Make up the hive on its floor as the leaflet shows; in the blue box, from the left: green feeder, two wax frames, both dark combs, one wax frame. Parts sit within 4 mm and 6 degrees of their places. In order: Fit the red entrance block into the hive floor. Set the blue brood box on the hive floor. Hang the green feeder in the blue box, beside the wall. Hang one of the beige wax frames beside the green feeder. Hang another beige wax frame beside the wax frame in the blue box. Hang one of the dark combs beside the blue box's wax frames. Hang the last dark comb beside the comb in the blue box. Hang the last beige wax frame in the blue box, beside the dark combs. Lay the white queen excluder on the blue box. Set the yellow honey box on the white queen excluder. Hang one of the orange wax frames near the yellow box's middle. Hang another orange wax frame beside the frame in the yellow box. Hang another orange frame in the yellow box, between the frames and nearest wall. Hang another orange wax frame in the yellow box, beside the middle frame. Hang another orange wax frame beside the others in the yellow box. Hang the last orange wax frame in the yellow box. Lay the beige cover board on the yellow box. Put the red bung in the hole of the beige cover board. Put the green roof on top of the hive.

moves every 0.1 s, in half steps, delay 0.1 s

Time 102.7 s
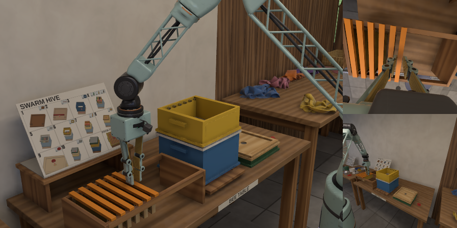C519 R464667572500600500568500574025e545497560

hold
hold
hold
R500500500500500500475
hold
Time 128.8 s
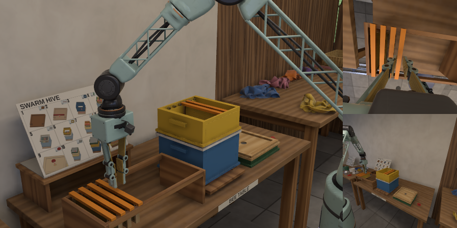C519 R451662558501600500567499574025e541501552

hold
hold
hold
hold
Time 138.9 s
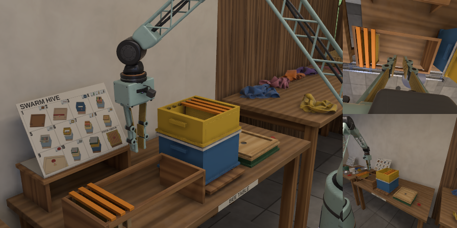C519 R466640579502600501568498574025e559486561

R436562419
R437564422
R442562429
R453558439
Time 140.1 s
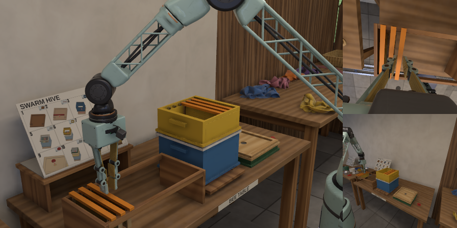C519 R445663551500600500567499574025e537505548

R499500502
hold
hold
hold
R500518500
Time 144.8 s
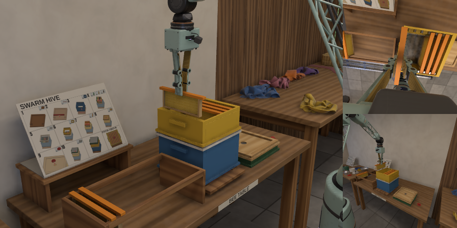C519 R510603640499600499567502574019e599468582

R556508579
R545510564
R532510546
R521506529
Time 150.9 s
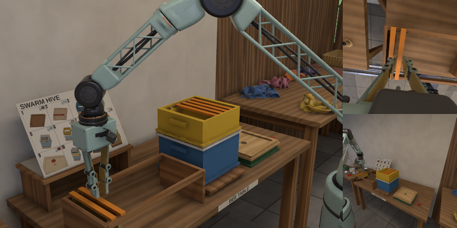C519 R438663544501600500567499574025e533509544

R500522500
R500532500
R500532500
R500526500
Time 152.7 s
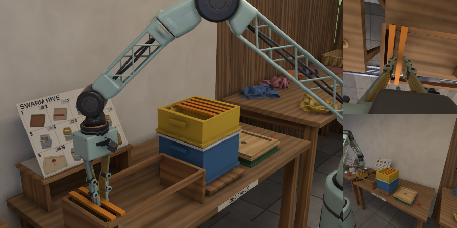C519 R439670544500600500568500574019e531512544

R500428500
R500406500
R505394507
R513392518
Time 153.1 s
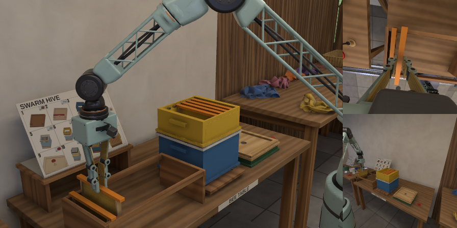C519 R439655544499600500567501574019e536506544

R527402539
R542412558
R552426573
R557436577
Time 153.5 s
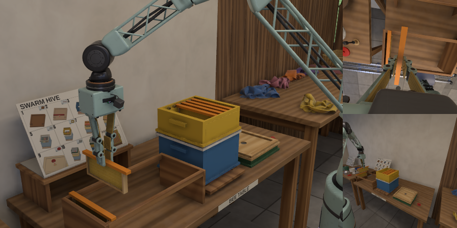C519 R443637551499600500567501574019e547495547

R559444581
R562452584
R564456588
R564460590
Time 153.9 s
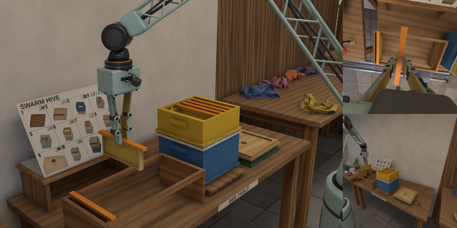C519 R457624570498600499567502574019e560485555

R565462591
R567466592
R567470592
R566472593
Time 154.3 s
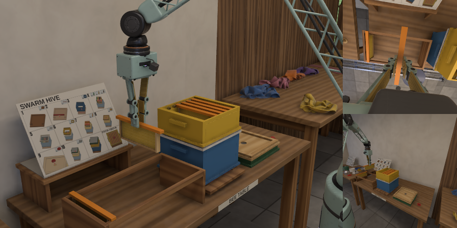C519 R471617588498600499567502574019e572478563

R567474592
R567476592
R569476593
R568480594
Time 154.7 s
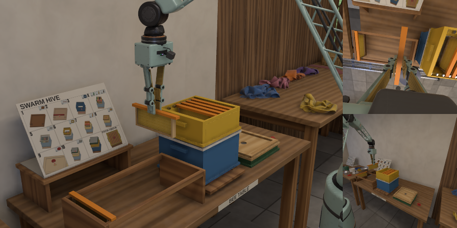C519 R484611607499600499567502574019e582473570

R568480594
R566482593
R569482593
R568482594
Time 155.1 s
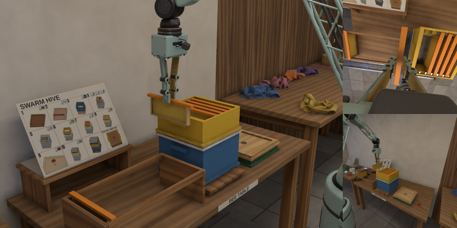C519 R498607626499600499567502574019e591470577

R568486594
R565488591
R559494581
R548500568
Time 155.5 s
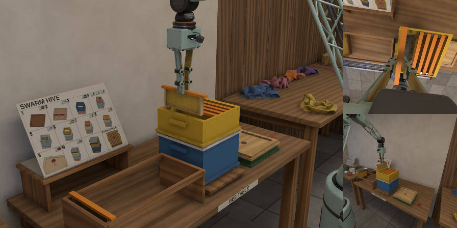C519 R512604644499600498567502574019e599468583

R534506547
R521508529
R510506515
hold
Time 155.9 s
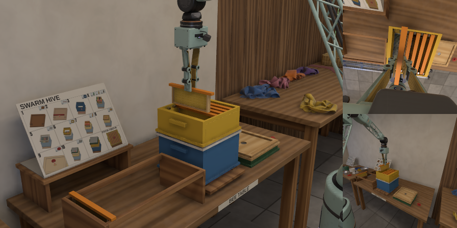C519 R518605653499600499568501574019e601469587

hold
hold
R500514500
R500532500
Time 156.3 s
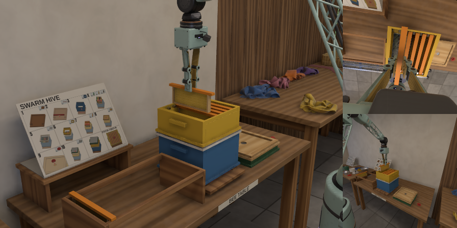C519 R518605653500600500567500574019e601469587

R500556500
R500572500
R500578500
R500570500
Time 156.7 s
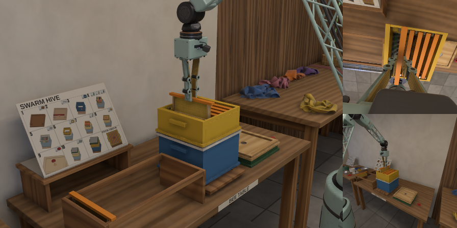C519 R518617653500600500568500574019e598471590

R501556498
R500544500
R501532498
R500522500
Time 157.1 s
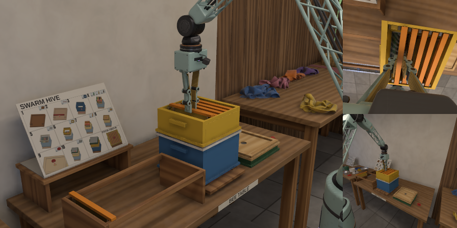C519 R518629653500600500568500574019e593474594

R500512500
hold
hold
hold
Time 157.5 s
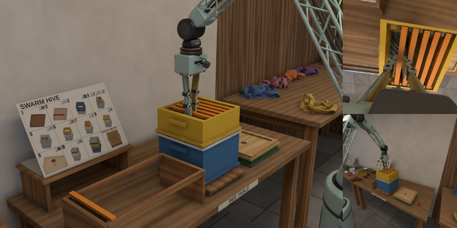C519 R518631653500600500568500574019e592475595

R500500500500500500510
R500500500500500500506
hold
hold
R502498501
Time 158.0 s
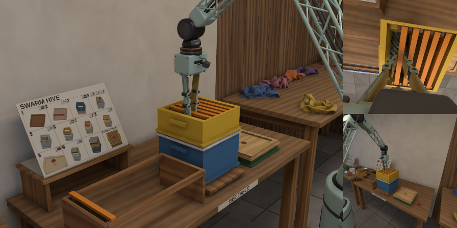C519 R518631653500600500567500574025e592475595

R502484501
R499466497
R487448482
R472444463
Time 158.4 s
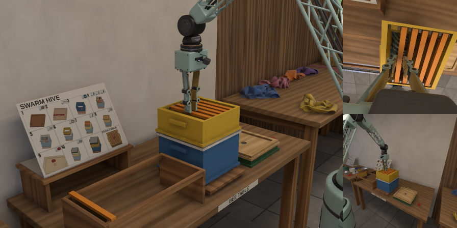C519 R518626653500600500568500574025e593474594

R453462439
R441486419
R432506410
R431510407
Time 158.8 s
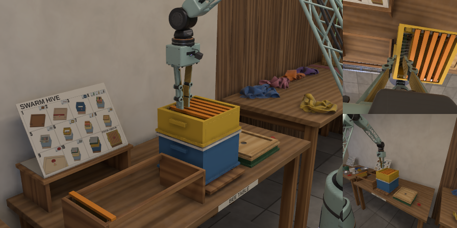C519 R508620640500600501568499574025e593472586

R432512410
R433514408
R433516408
R433518408
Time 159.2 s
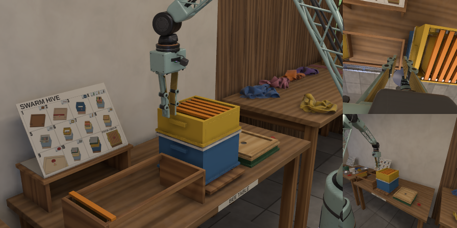C519 R494622621501600501568498574025e584474579

R432520410
R435518409
R435520409
R434524411
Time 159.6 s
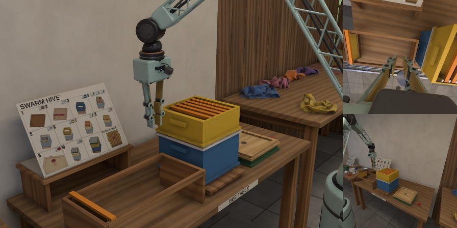C519 R481626602501600501568498574025e575477571

R432526410
R434528411
R434528411
R435532414
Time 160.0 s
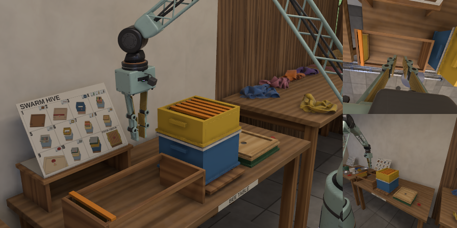C519 R469630586501600501568498574025e565482564

R435534414
R435538414
R436542415
R438546416
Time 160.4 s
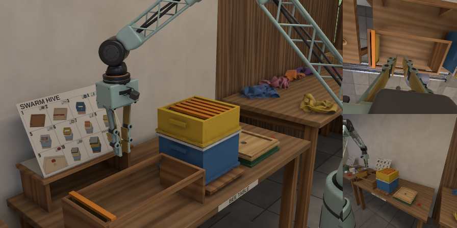C519 R454638566502600501568498574025e554490556

R439550418
R440556421
R444562426
R449566430
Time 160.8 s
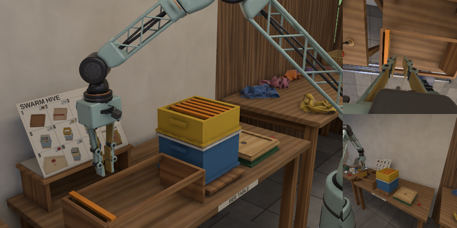C519 R441648550502600501568498574025e542500547

R456564441
R466558457
R478542473
R486528484
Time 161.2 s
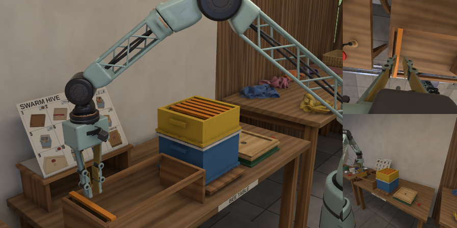C519 R433660538502600501567498574025e532511541

hold
R498504499
hold
hold
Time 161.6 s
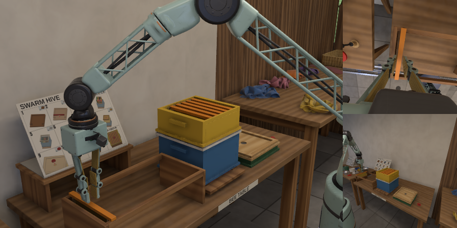C519 R432663537500600500568500574025e530513540

R498516499
R498528499
R500532500
R502524501
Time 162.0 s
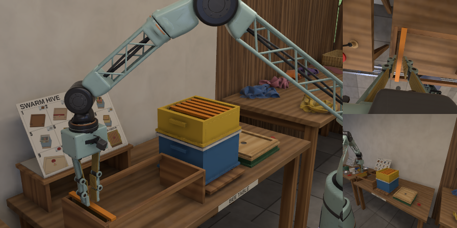C519 R432666537500600500568500574025e529514540

R500512500
hold
hold
R500500500500500500475
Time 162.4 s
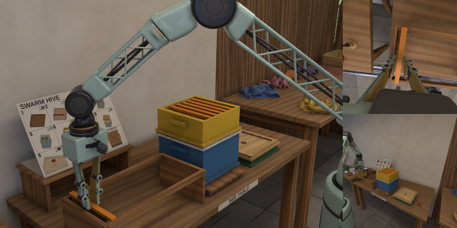C519 R432669537500600500568500574025e528516540

hold
hold
hold
hold
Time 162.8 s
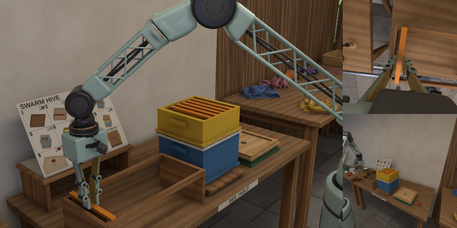C519 R432669537500600500568500574019e528516540

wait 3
R500482500
R500460500
R500428500
R504412502
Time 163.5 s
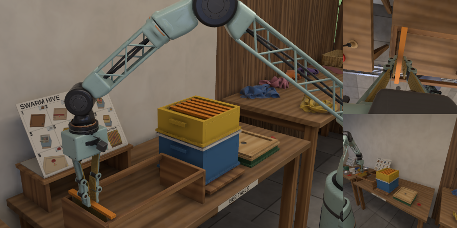C519 R432665537500600500568500574019e529514540

R511404513
R521410529
R537430554
R551446574
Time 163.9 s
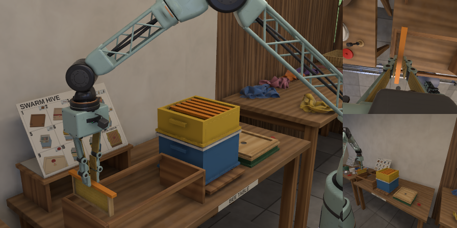C519 R434647540499600500567500574019e537504541

R562456584
R564456585
R562454584
R562456584
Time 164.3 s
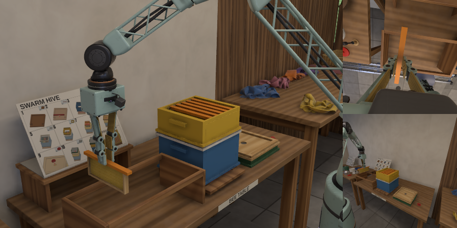C519 R446637556498600499568502574019e549493550

R561458586
R563458587
R561458586
R564460585
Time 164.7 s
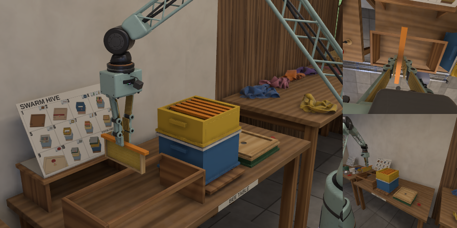C519 R458628573499600499567502574019e561484558

R563460587
R563462587
R563462587
R563464587
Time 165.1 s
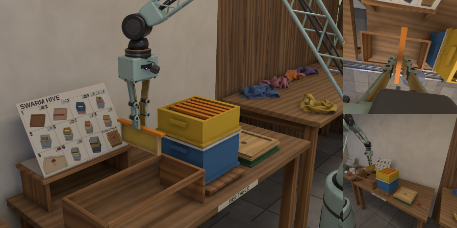C519 R471619591499600499568502574019e572478565

R564464588
R564464588
R564466590
R564468590
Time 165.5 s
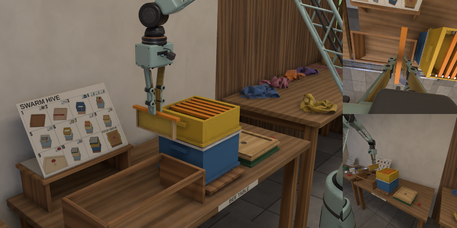C519 R485612609499600499567502574019e583473572

R565472591
R565472591
R564476590
R562480589
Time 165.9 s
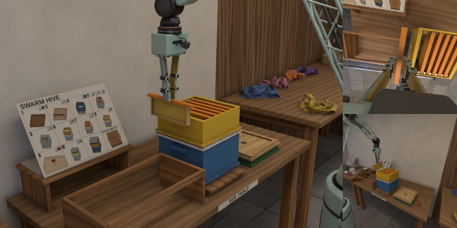C519 R498606627499600499567502574019e593470578

R556488579
R547494565
R530502545
R519504528
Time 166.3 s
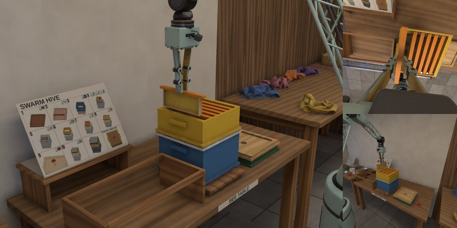C519 R509603642499600498568502574019e599468583

R509504514
hold
hold
hold
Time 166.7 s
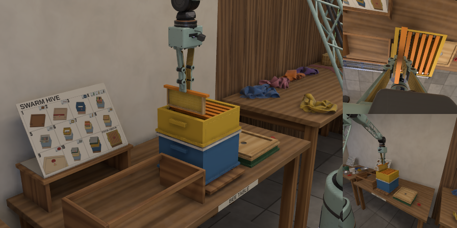C519 R512603647500600500568500574019e599469585

R500512500
R501530503
R501552503
R502568501
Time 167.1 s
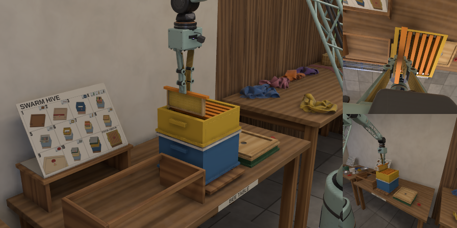C519 R512605647500600500567500574019e598469585

R500572500
R500566500
R500552500
R500542500
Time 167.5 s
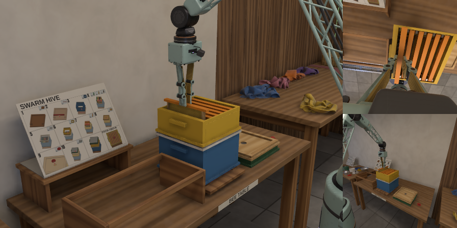C519 R512620647501600500568500574019e593473589

R501528498
R500520500
R500512500
R500504500
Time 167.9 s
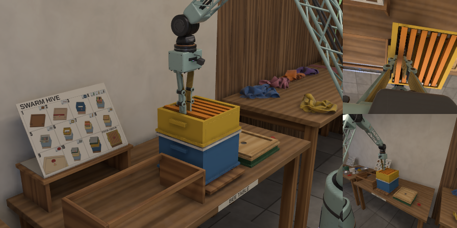C519 R512627647500600500568500574019e590474591

hold
hold
R500502500500500500510
R500502500500500500506
hold
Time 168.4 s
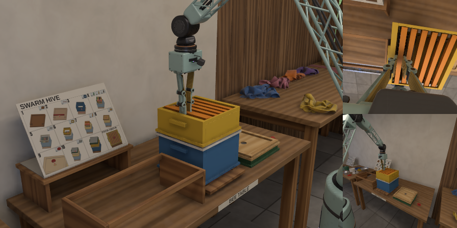C519 R513627647500600500568500574019e590474591

hold
R500494500
R502478501
R522468514500504500500
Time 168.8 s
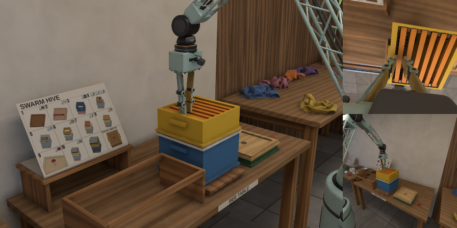C519 R513627647500600500568500574025e591474591

R556470536500510500500
R583482557499516502540
R596492566498522504540
R598496567498524504540
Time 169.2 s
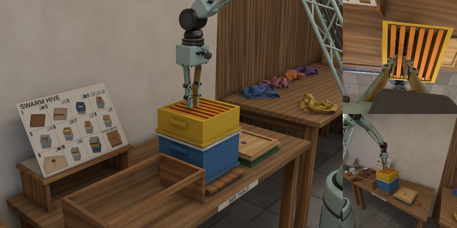C519 R522621653499600500572501569025e598471591

R601496566499526502532
R601496566500526500500
R601500566500526500500
R599500565500526500500
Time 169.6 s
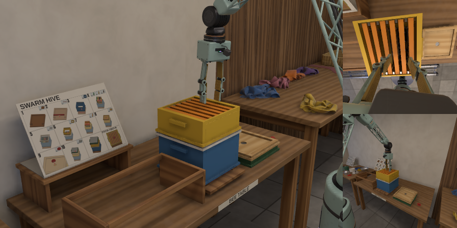C519 R543621667495600498583505555067e610468596

R598500567500526500500
R600506568501526498500
R599514565501526498500
R597526565501524498500
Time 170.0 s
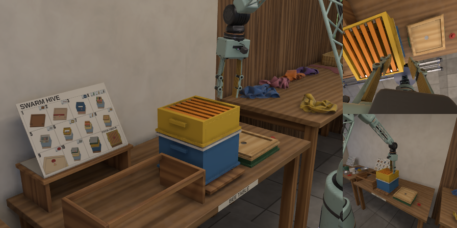C519 R560621679493600498591508541067e620468601

R595536564501522498500
R593544564501520498500
R588552560501518498500
R585560558501514498500
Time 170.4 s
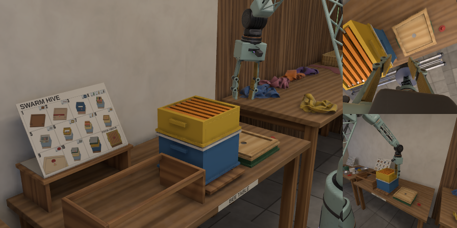C519 R581626692491600498596509525067e627470611

R581568556502512496500
R579574555504512497500
R575578551504510497500
R571582549503510499500
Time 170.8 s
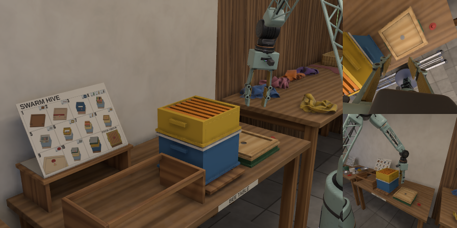C519 R598639704490599497598510515067e633476625

R568586547504508497500
R566592546504506497500
R564592542504504497500
R559596542504504497500
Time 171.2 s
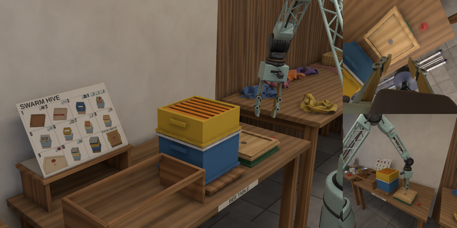C519 R613656714489599498599511508067e638486640

R556596539
R551590536504502497500
R543580529
R532562521
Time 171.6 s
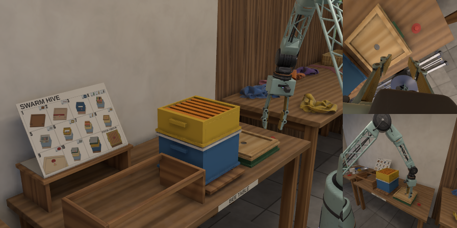C519 R625675722489599498599511506067e644498655

R519544515
R511526508
hold
hold
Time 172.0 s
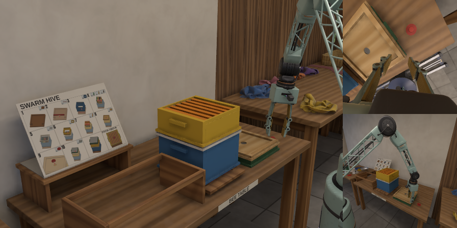C519 R631687726490599499599510506067e646505662

hold
hold
R499512502
R499522502
